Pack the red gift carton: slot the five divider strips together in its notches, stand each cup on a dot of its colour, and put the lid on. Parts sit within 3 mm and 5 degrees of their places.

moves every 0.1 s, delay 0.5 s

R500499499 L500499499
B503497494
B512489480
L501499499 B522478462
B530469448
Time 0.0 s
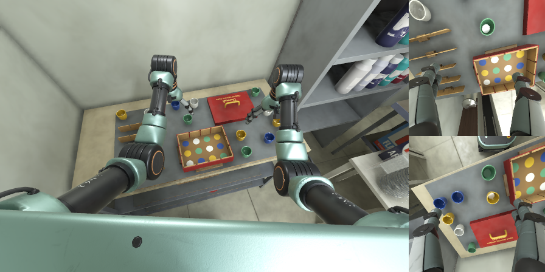C558 R567649361500600500400500505126t500425646i512574647m488574647e563615286 L468649374500600500600500496126t500575645i512426647m488426647e458608296

B534465441
B532466443
B526473453
B517483469
hold
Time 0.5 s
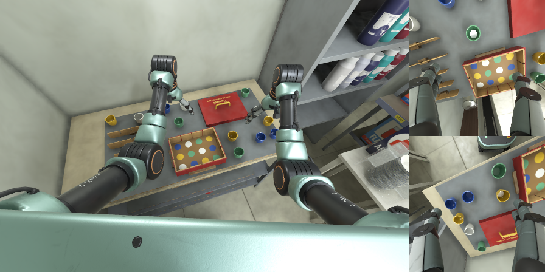C558 R568648363501600500400501505126t500425646i512574647m488574647e566615288 L469649375501600500600499496126t500575645i512426647m488426647e462608299

hold
hold
hold
hold
hold
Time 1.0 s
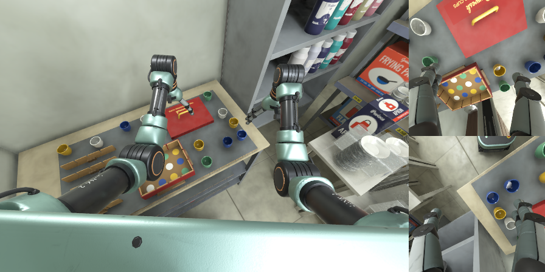C559 R565650360499600499400499505126t500425646i512574647m488574647e559615283 L467649372499600499600501495126t500575645i512426647m488426647e454609293

hold
hold
hold
hold
R497508493 L487506495500504500500t500494500i500506500m500506500
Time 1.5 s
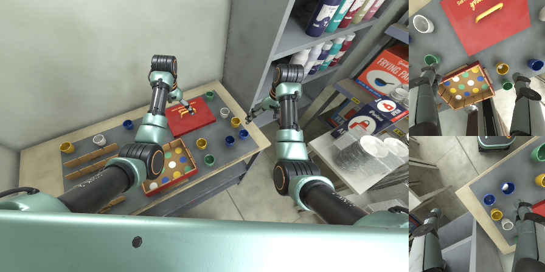C558 R567649362500600500400500505126t500425646i512574647m488574647e564615286 L468649374500600500600500496126t500575645i512426647m488426647e459608297

R498520487 L476514493500508500500t500488500i500512500m500512500
R496531477 L461522488500511500500t500488500i500512500m500512500
R493535470 L450526485500514500500t500490500i500511500m500511500
R491533463 L444527482500515500500t500493500i500511500m500511500
R490528458 L441526481500515500500t500495500i500511500m500511500
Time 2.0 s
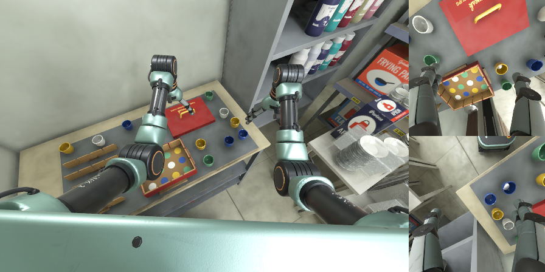C558 R567649362500600500400500505126t500425646i512574647m488574647e563615286 L468649374500600500600500496126t500575645i512426647m488426647e459609297

R490516454 L443524482501515500500t500495500i500511500m500511500
R490507451 L443524482501516500500t500494500i500511500m500511500
R491501454 L443522482500515500500t500492500i500511500m500511500
R492500458 L441520482500515500500t500491500i500511500m500511500
R493501470 L442516482500515500500t500491500i500512500m500512500
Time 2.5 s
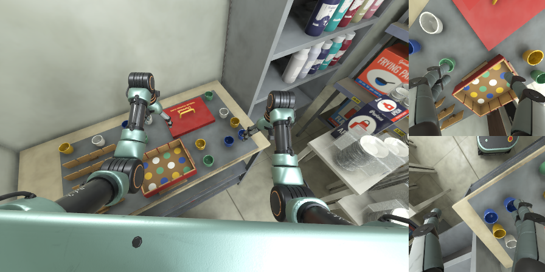C558 R564666347500600500400500505126t500425646i512574647m488574647e561624271 L444662367500600499596500472097t500559646i512445647m488445647e443617289

R496502480 L440513482500515500500t500491500i500512500m500512500
R499500491 L440509482500515500500t500492500i500512500m500512500
R500500496 L439506481500515500500t500492500i500513500m500513500
L441503481500515500500t500489500i500513500m500513500
L439501480500515500500t500488500i500512500m500512500
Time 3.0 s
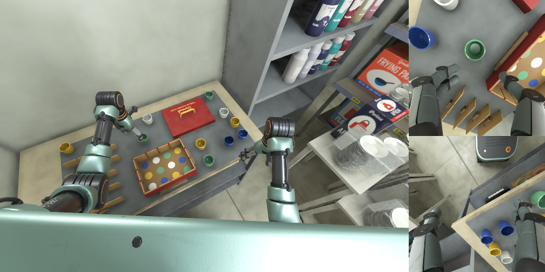C558 R559669324500600500400500505126t500425646i512574647m488574647e554631249 L412674358500600500584500445070t500548646i512461647m488461647e420620280

L444501482501515500500t500487499i500506499m500506499
L450502484501515500500t500486499i500504499m500504499
L461506487500513501500
L472508491500510501500t500496499i500506499m500506499
L486508495t500498500i500501500m500501500
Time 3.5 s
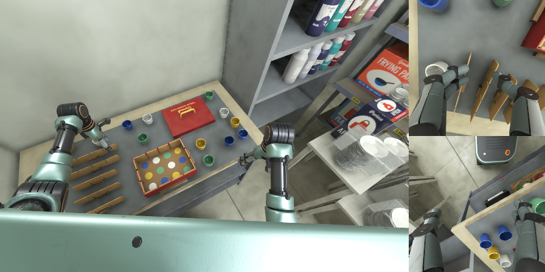C558 R558670320500600500400500505126t500425646i512574647m488574647e552632243 L380679349500600499565499424038t500534646i512480647m488480647e399613272

L496507497500502500500t500496499i500502499m500502499
L501504499t500489497i500506498m500506498
R501499499 L502500499t500501500i500499500m500499500
Lt500497499i500502500m500502500
Lt500502502i500495502m500495502
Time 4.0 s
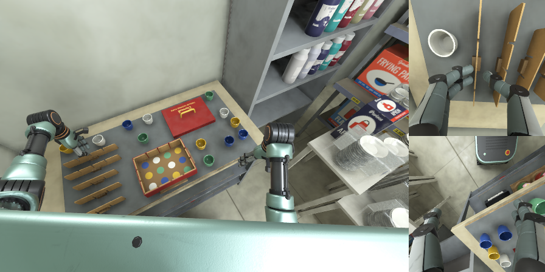C558 R558670320500600500400500505126t500425646i512574647m488574647e553632244 L358682342501600500547499412016t500520645i512487646m488487646e390606271

hold
Li500497501m500497501
R502499499 L502498499
R502499498 L502497498
R502499498 L502497498
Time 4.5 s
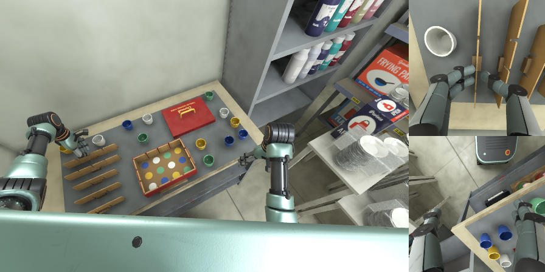C558 R558670320500600500400500505126t500425646i512574647m488574647e553632244 L357684342501600500546499411010t500515644i512489645m488489645e390606273

hold
hold
hold
L502503500
L504508501501500501500
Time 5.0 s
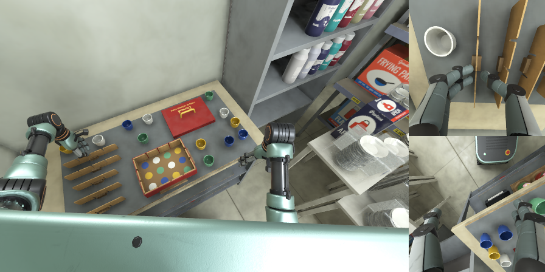C558 R558669320500600500400500505126t500425646i512574647m488574647e553632244 L357684342501600499546499411013t500515645i512486647m488486647e390606272

L503512500
L501514499
L501511499
L501508499
L501503499
hold
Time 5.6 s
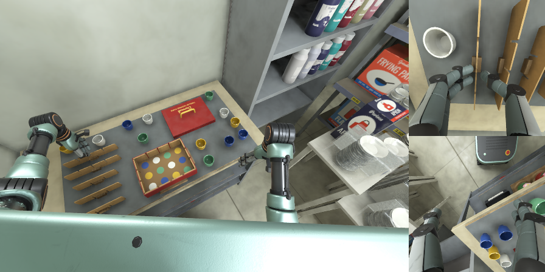C558 R559669320500600500400500505126t500425646i512574647m488574647e553632244 L358686343500600500546500411013t500515645i512486647m488486647e391607273

hold
hold
Lt500495500i500505500m500505500
hold
Lt500495500i500505500m500505500
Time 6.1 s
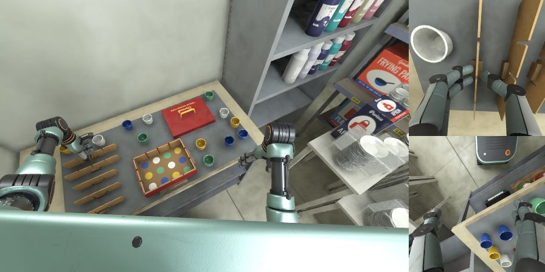C558 R558669320500600500400500505126t500425646i512574647m488574647e553632243 L358692343500600500546500411013t500515645i512486647m488486647e393607275

Lt500495500i500505500m500505500
Lt500495500i500505500m500505500
Lt500499500i500501500m500501500
Lt500492496i500507497m500507497
Lt500483490i500513493m500513493
Lt500478487i500517491m500517491
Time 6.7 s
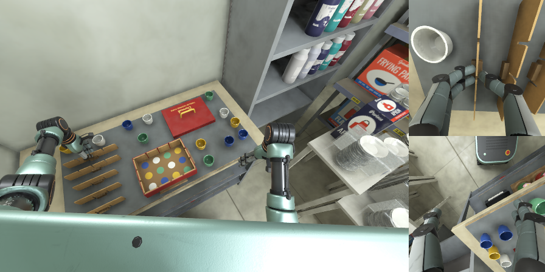C558 R558669320500600500400500505126t500425646i512574647m488574647e553632243 L358691343500600500546500411005t500511645i512489647m488489647e393607275

hold
L501495499i500517491m500517491
L501488498
L501478498
L501467498
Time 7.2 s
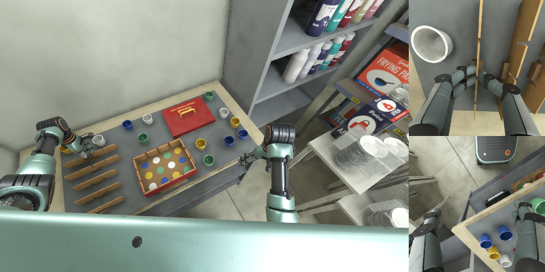C558 R558669320500600500400500505126t500425646i512574647m488574647e553632244 L358691343500600500546500411000t500508645i512492647m488492647e393607275

L512463498
L531464497
L548473495
L556483494
L559491495500500500500
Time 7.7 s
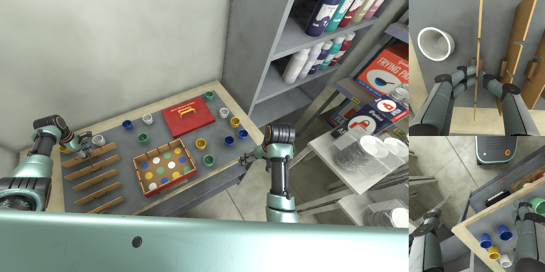C558 R558669320500600500400500505126t500425646i512574647m488574647e553632243 L358687343500600501546501411000t500507645i512493646m488493646e391607272

L560496496501500500500
L560498495
L559499494501500500500
L559499495
L559499495501500500500
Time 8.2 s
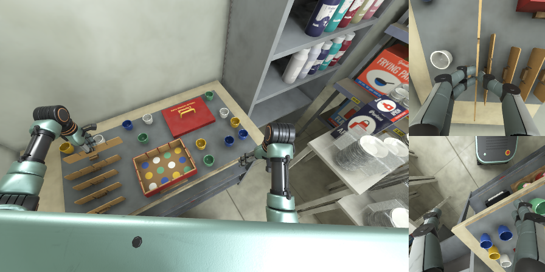C558 R559669320500600500400500505126t500425646i512574647m488574647e553632244 L376672341499600501546501411000t500507645i512493646m488493646e388609262

L559499495501500501500
L560499495501500501500
L557499495501500500500
L555500495501500500500
L548501495
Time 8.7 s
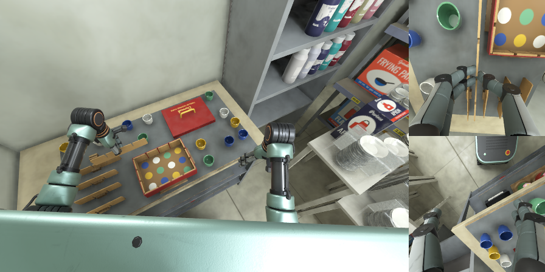C558 R558669320500600500400500505126t500425646i512574647m488574647e553632244 L407671339499600502546503411000t500507645i512493646m488493646e404621258

L538503496501500501500
L524505497
L510507498
L501506499
L499503499
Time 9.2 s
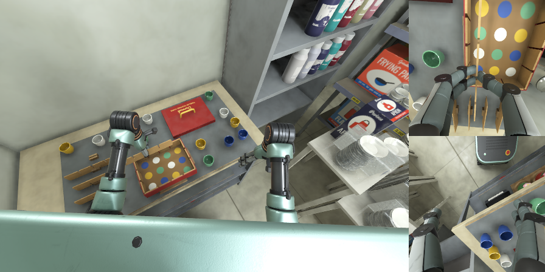C558 R558670320500600500400500505126t500425646i512574647m488574647e553632244 L438671336498600504546505411000t500507645i512493646m488493646e435631256

hold
hold
hold
L500501499502501500500
L500504498504501501500
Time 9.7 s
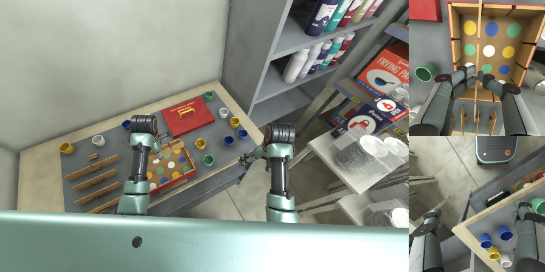C558 R558670320500600500400500505126t500425646i512574647m488574647e552632244 L449674335497600505546506411000t500507645i512493646m488493646e448631254

L499506498
L500508498
L500508500
L500506500
L500504500501500500500
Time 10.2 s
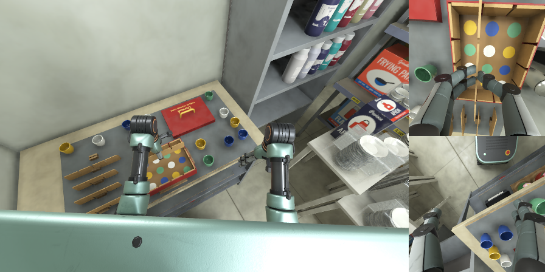C558 R558670320500600500400500505126t500425646i512574647m488574647e553632244 L449675335497600506546507411000t500507645i512493646m488493646e448631254

hold
hold
hold
hold
L500504498501500500500
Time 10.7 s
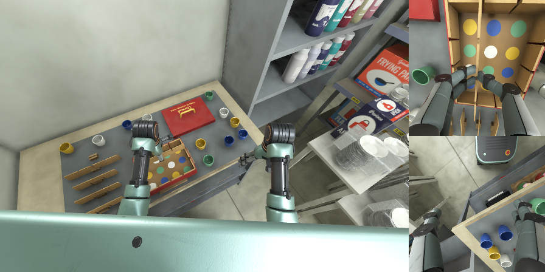C558 R558670320500600500400500505126t500425646i512574647m488574647e553632244 L449679335496600508545509411000t500507645i512493646m488493646e449631252

L500509498502500501500
L500513498
L500517498
L501518499
L501518499
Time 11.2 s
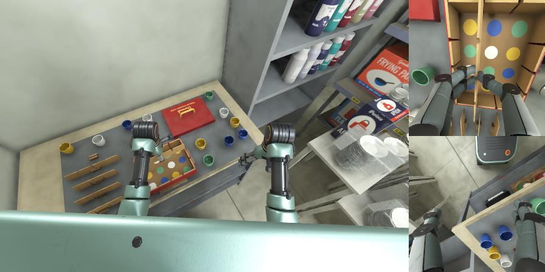C558 R558670320500600500400500505126t500425646i512574647m488574647e553632244 L449679336496599509545510411000t500507644i512493646m488493646e449632251

L500516499
L499513499
L500510499
L500507499
hold
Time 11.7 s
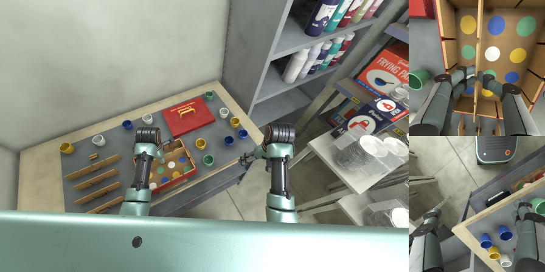C558 R558670321500600500400500505126t500425646i512574647m488574647e553632244 L449686336495599511545512412000t500507644i512493646m488493646e449632250

hold
hold
L500500500
hold
hold
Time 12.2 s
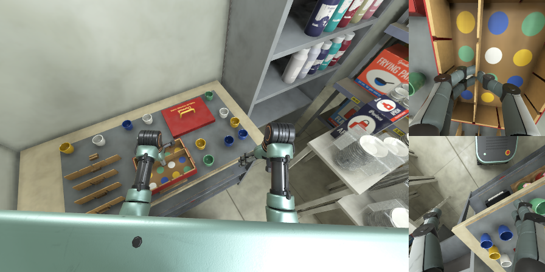C558 R558670320500600500400500505126t500425646i512574647m488574647e553632244 L449691336495599511545512412000t500507644i512493646m488493646e448632250

L500500499
L500499499
hold
hold
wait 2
Lt500490495i500509496m500509496
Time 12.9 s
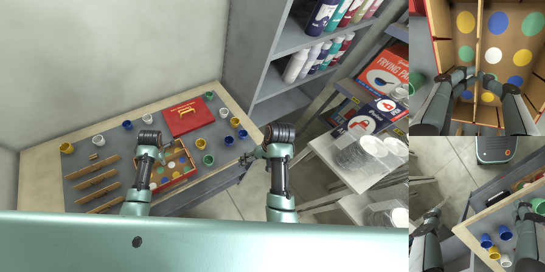C558 R558670320500600500400500505126t500425646i512574647m488574647e553632244 L449691335495599511545512412000t500507644i512493646m488493646e448632250

Lt500501500i500501500m500501500
Lt500501500i500499500m500499500
Lt500502500i500497500m500497500
Lt500503500i500496500m500496500
Lt500505500i500495500m500495500
Lt500505500
Lt500504501m500497500
hold
Li500499500
L500495499
L500487499
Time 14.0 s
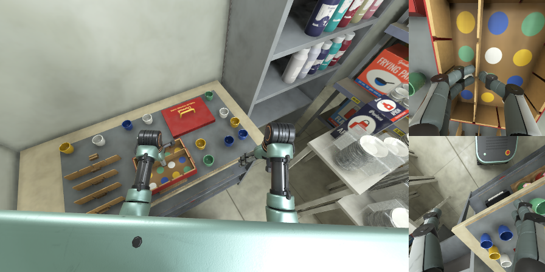C558 R558670320500600500400500505126t500425646i512574647m488574647e553632244 L449691335495599511545512412008t500512645i512487646m488488646e448632249

L500481499
L500477499
L500477499
L500478499
L500485499
L500492499
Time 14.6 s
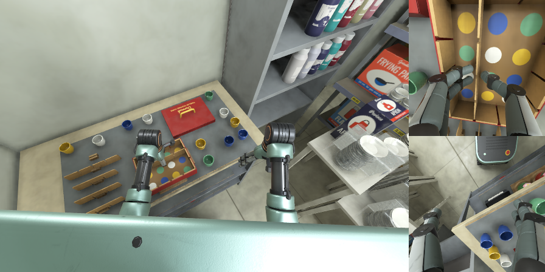C558 R558670320500600500400500505126t500425646i512574647m488574647e553632244 L449689335495599511545512412013t500516646i512485646m488486646e448632249

hold
hold
hold
hold
hold
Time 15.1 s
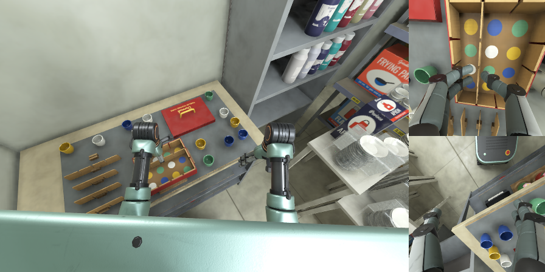C558 R558670320500600500400500505126t500425646i512574647m488574647e553632244 L449679335495599511545512412013t500516646i512485646m488486646e449632250

L499500498
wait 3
B496498500
B486492500
B474485501
B469482501
B474485501
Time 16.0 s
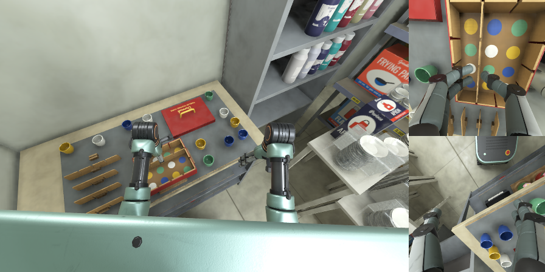C558 R558670320500600500400500505126t500425646i512574647m488574647e553632244 L449678335495599511545512412013t500516646i512485646m488486646e449632250

L502498498 B486492501
hold
hold
hold
hold
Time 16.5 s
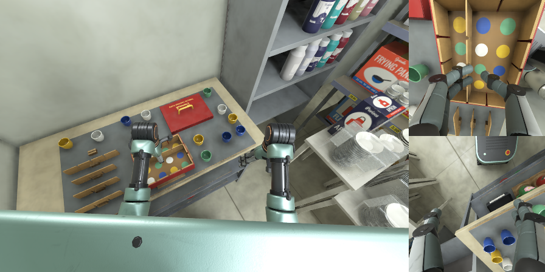C559 R559669319500600500400500505126t500425646i512574647m488574647e553632241 L449678334495599510545511412013t500516646i512485647m488486646e450631248

hold
hold
hold
hold
hold
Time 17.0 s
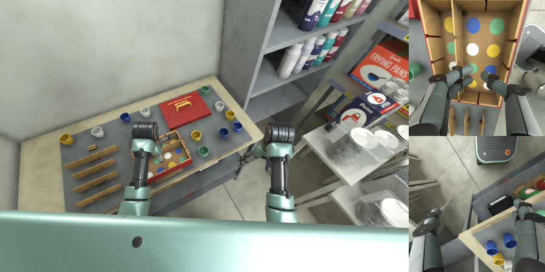C558 R558670321500600500400500505126t500425646i512574647m488574647e553632244 L449678335495599511545512412013t500516646i512485647m488486646e449632250

R499500501 L485501502
L471500500499500499500
L455500500498500499500
L444500501498500499500
L438501503498500499500
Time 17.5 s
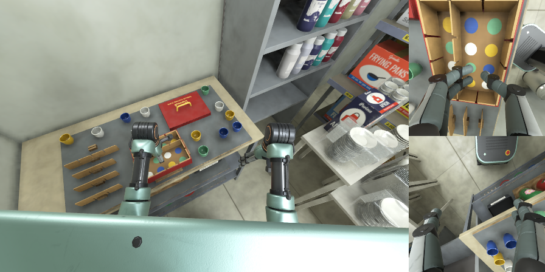C558 R558669321500600500400500505126t500425646i512574647m488574647e552632245 L449678336495599511545512412013t500516646i512485646m488486646e449632251

L438501504498500499500
L440500504498500499500
L441500503
L440499503499500499500
L441499502498500499500
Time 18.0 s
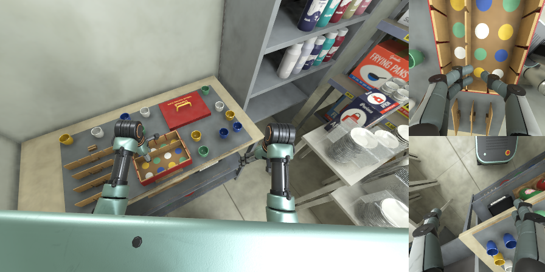C558 R558670320500600500400500505126t500425646i512574647m488574647e552632243 L435678336496600509545510411013t500516646i512485646m488486646e428631252

L439499503498500499500
L441500503498500499500
L445501503
L449503503499500500500
L459505502498500500500
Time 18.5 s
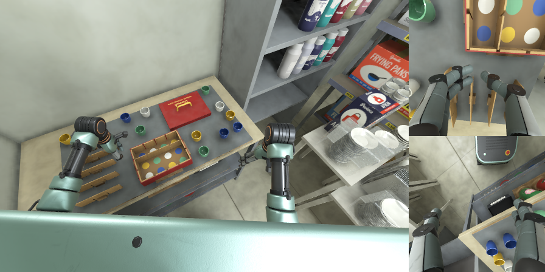C558 R558670320500600500400500505126t500425646i512574647m488574647e553632243 L399679338498600505545505411013t500516646i512485646m488486646e400620256

L471507501
L485509499
L496508499
hold
L502500499
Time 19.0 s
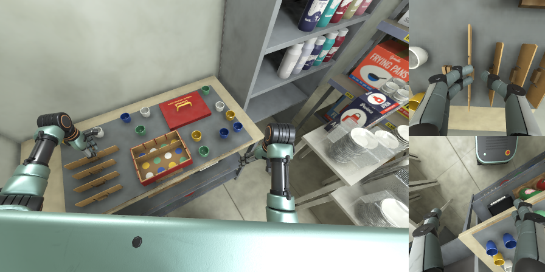C558 R559670320500600500400500505126t500425646i512574647m488574647e553632243 L368680341500600501545501411013t500516646i512485647m488486646e389609264

hold
hold
hold
hold
hold
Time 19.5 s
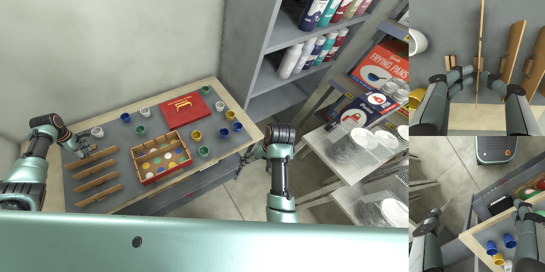C558 R559670320500600500400500505126t500425646i512574647m488574647e553632243 L359685341500600500545500411013t500516646i512485647m488486646e390607270

L502498498
hold
L501498499
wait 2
L502503497
L502508496
L502512496
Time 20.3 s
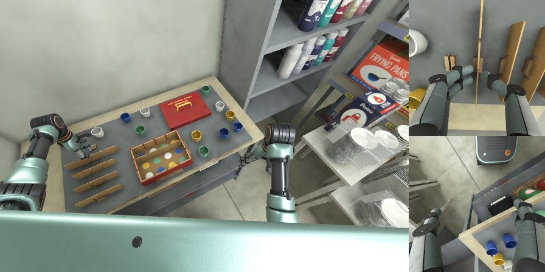C558 R559670320500600500400500505126t500425646i512574647m488574647e553632243 L360685341500600500545500411013t500516646i512485647m488486646e390607270

L501513498
L501511499
L501507500
L501503499
hold
hold
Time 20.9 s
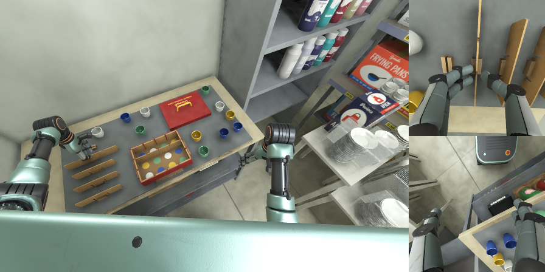C558 R559670320500600500400500505126t500425646i512574647m488574647e553632243 L360688340500600500545500411013t500516646i512485647m488486646e391608270

hold
L501499499t500495500i500505500m500505500
hold
Lt500495500i500505500
Lt500495500i500505500m500505500
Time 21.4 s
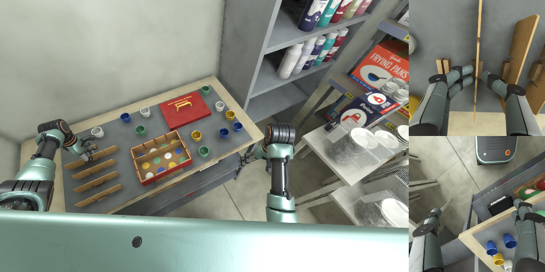C558 R559670320500600500400500505126t500425646i512574647m488574647e553632243 L360692340500600500545500411013t500516646i512485646m488486646e393609272

Lt500495500i500505500m500505500
Lt500495500i500505500m500505500
Lt500495497i500503498m500503498
Lt500487493i500510495m500509495
Lt500479487i500516491m500516491
Lt500478487i500518491m500517491
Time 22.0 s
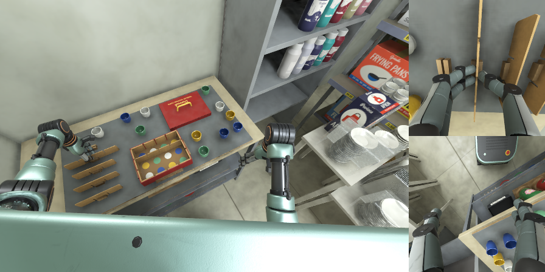C558 R559670320500600500400500505126t500425646i512574647m488574647e553632243 L360692340500600500545500411002t500510646i512491647m488491647e393609272

L501494499
L501488499
L501478498
L502468498
L512464498
L530465497
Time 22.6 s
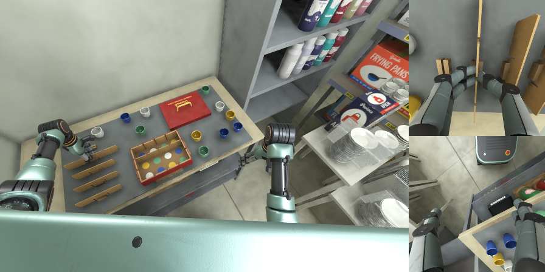C558 R559670320500600500400500505126t500425646i512574647m488574647e553632243 L360692340500600500545500411000t500507645i512493646m488493646e393609272

L546473496
L555482496
L558491496501499500500
L560496496
L558498496501500500500
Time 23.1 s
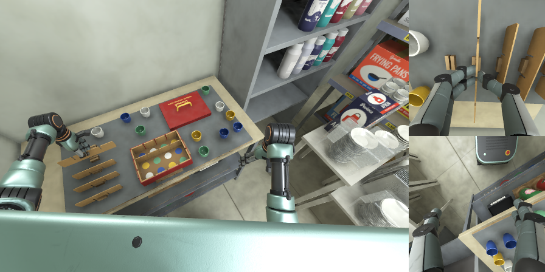C558 R559670320500600500400500505126t500425646i512574647m488574647e553632243 L362680340500600500545500411000t500507645i512493646m488493646e388607266

L558499496
L559499496501500500500
L558499496501500501500
L560499495
L559499495501500500500
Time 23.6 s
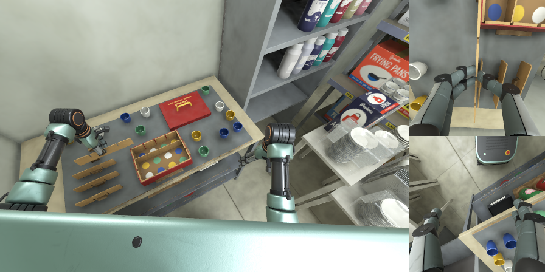C558 R559670320500600500400500505126t500425646i512574647m488574647e553632243 L390672338499600501546501411000t500507645i512493646m488493646e392614258

L557500496
L555501496501500500500
R500499499 L548502497501500501500
L538504497
L524506498501500500500
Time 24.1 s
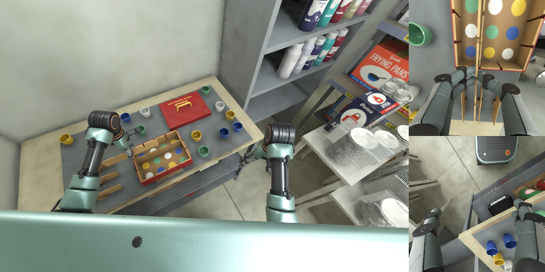C558 R558670320500600500400500505126t500425646i512574647m488574647e553632243 L421672337498600503546503411000t500507645i512493646m488493646e416627257

L511508498
L501507499
hold
L499500499
hold
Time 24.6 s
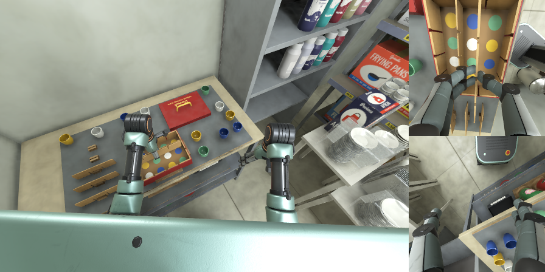C558 R558670320500600500400500505126t500425646i512574647m488574647e552632243 L447673335497600504546505411000t500507645i512493646m488493646e445631255

hold
L500501499500501500500
L499504499501502499500
L499507499
L499508499500501500500
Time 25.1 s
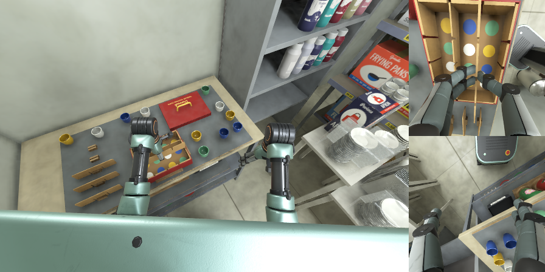C558 R558670320500600500400500505126t500425646i512574647m488574647e553632244 L450676335498600505546505411000t500507645i512493646m488493646e449631253

L500507499
L500506499
L501504499
L500503499
hold
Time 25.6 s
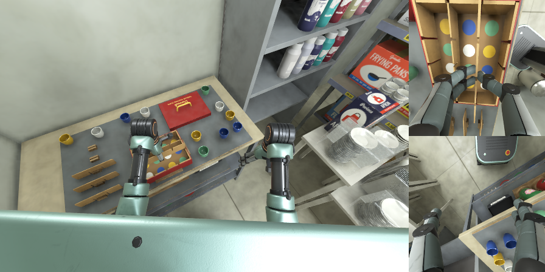C558 R558670320500600500400500505126t500425646i512574647m488574647e553632243 L450678335499600506545506411000t500507645i512493646m488493646e448631253

hold
hold
L501504499501500501500
L501509499503500502500
L501513499
